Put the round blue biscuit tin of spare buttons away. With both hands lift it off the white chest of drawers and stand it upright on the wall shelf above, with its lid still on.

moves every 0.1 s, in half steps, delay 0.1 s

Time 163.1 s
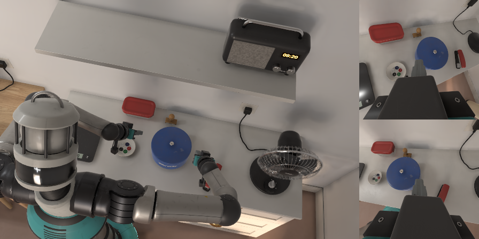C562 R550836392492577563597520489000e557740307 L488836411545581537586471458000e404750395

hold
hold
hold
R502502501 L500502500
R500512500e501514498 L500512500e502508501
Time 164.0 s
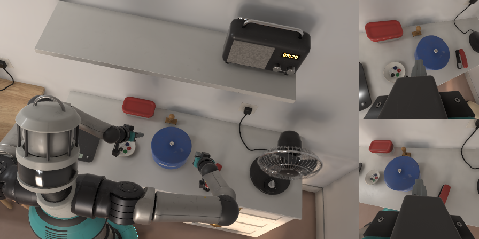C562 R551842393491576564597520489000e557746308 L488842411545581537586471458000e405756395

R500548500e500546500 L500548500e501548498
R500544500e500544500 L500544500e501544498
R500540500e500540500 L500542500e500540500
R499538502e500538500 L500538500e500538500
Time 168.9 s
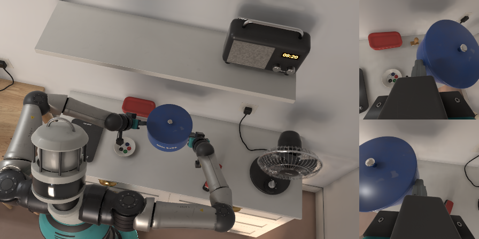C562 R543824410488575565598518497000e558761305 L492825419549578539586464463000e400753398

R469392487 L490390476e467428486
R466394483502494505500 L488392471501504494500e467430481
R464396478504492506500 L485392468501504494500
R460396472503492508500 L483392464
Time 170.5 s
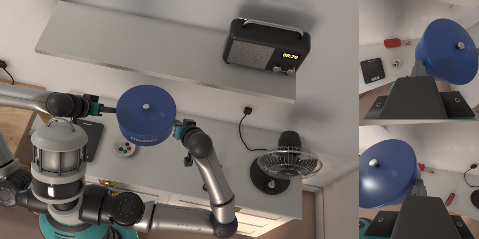C562 R520749383477572566596526505000e557753301 L469750392554576537583460461000e371714377

hold
hold
hold
R487494501 L509490495
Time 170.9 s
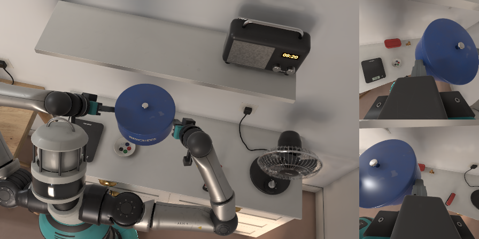C562 R519748383477572566596526505000e557753302 L468748392554576537583460461000e370714377

R487482501e501484498 L509478495e502484501
R488466502e499466497 L510464496e501466503
R488452502e500456500 L510450498e502456501
R489444500e501456509 L508444497e503456499
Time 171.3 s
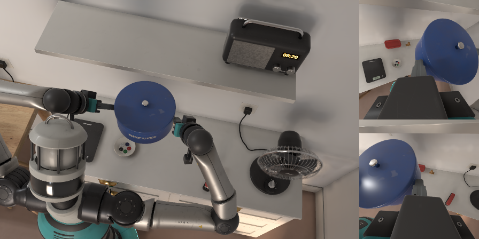C562 R519743383477572566596527505000e557749302 L468743392554576537583460461000e370710377

R488448502e501458509 L508446497e503458499
R488456502e501462503 L508454497e502460501
R488460502e501462498 L509458495e501460503
R487460499e500460496 L509460495e501460503
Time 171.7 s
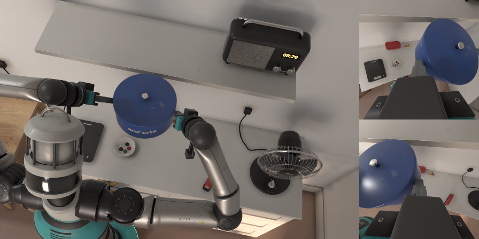C562 R519732383476572566596527505000e557740304 L468733392554576536583460461000e370700377

R487468499e499460487 L508466497e501462503
R488482502e498476488 L508480497e501476503
hold
L510498498
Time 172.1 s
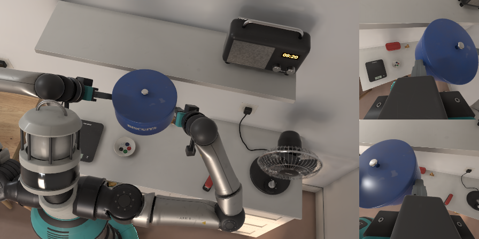C562 R519727383477572566596527505000e557732302 L468727392554576537583460461000e370693377

hold
hold
R485488500 L506486496
R482476501 L502476496
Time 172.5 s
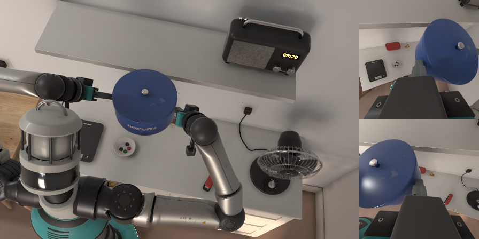C562 R519727383477572566596527505000e557732302 L468728392554576536583460461000e370693377

R476458505 L498456499500502496500
R473442512 L493440506
R469430532e491468592 L490428524
R470428555 L490426548
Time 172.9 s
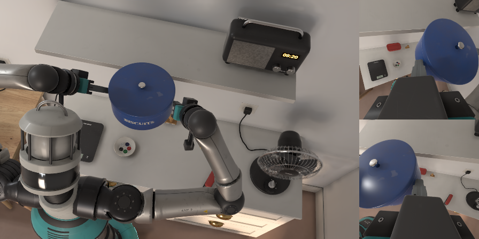C562 R517717384476572565596527505000e557730313 L466718393554576536583460461000e369692376

R472450582 L492448575
R474476602 L496476596e509516519
R479492611502498501500 L500492607e514520523
R482498610503498499500 L503498606e521520526
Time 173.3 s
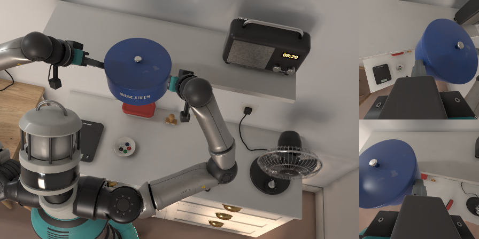C562 R513709402476572565596527505000e552723333 L462709411554576536583460461000e371693378

R484500609503498499500 L506500604e530520526
R487500607 L509500602e539518525
R493500599504498500500 L513502592e544516525
R496500587 L516502581e546512520
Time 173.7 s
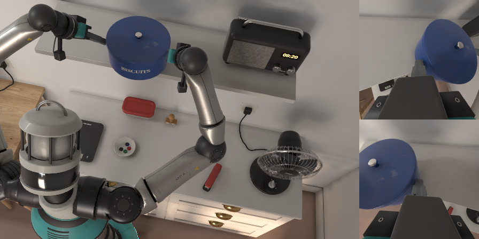C562 R512710426478573565597526504000e545720347 L462710435554576536583460461000e377697383

R496502570 L518504564
R498504556 L518508551
R497510542 L517510537
R494514530502498501500 L515514526
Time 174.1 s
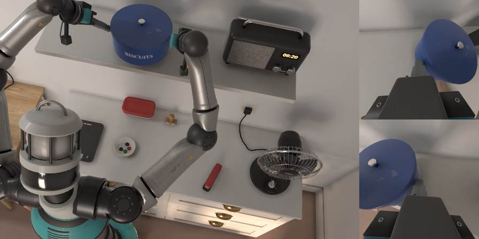C562 R514712440478573565597525504000e538718355 L463712449554576536583460461000e387700387

R492514518 L514514513
R490512509 L512514503
R490512504 L510512498502502496500
R488508502 L510510496
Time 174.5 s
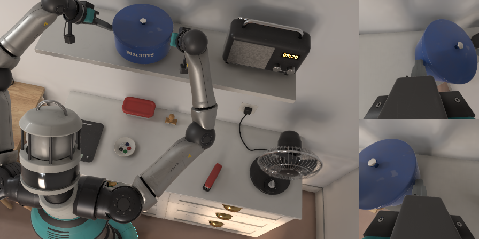C562 R515716444479573565597525504000e537720357 L464716453554576536583460461000e389702389

hold
hold
R488500502
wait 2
L510500496
R491502501 L509502495
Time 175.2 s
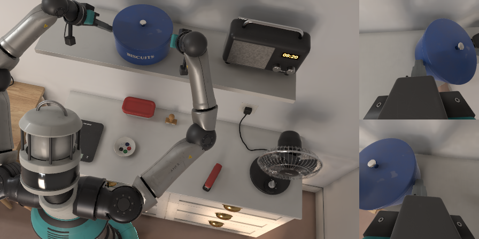C562 R515717444478572566597525504000e538721357 L464717453554576537583460461000e388703389

R499504497 L499502497
R511502494 L486500496
R521498481 L472498488
R526490465 L463490475
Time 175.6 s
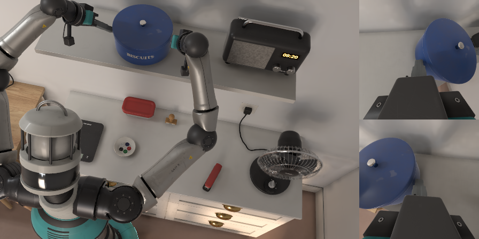C562 R516717443477572566597526505000e539721356 L463718452555575536582459460000e386703389

R514482436 L463480445
R501476409500500500540 L466476416500500500540
R494474396500500500540 L471474399500500500540
R488476395500500500540 L474476398500500500540e444482463
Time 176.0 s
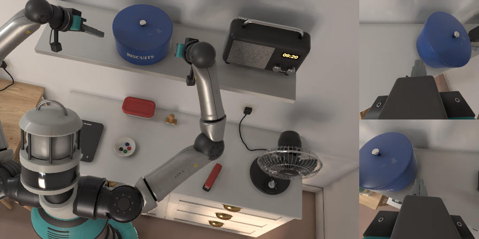C562 R519714430477572566597525505004e545722348 L455714441556575537582458460003e374703385

R487480408500500500540 L480482409497500501540e456482466
R489484424497500501540 L484486426497500501540
R492488447497498501540 L488488447499500502540
R494494467499498502540 L493494466499500502540
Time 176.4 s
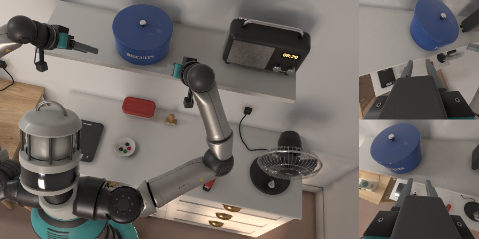C562 R517709410478572566597525505040e550722338 L451710421556575537582458461039e364699378

R498498484 L498498484498502499532
R500500496 L500500496
hold
hold
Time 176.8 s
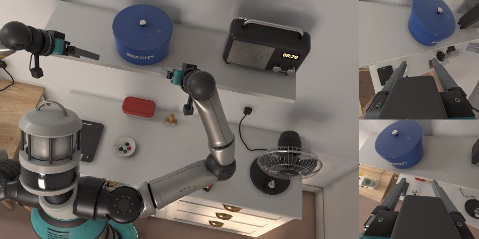C562 R516709405477572566596526506076e551722335 L450709416556575536582458461075e362699377

hold
hold
hold
hold
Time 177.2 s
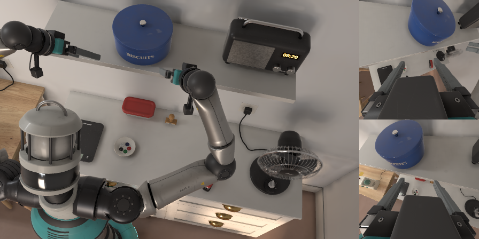C562 R516709405477572566596526506080e551722336 L450709417556575536582458461080e362699377

hold
hold
hold
hold
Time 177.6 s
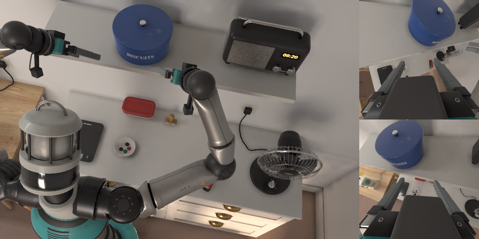C562 R516709405477572566596526506080e551722336 L450709417556575536582458461080e362699377

done
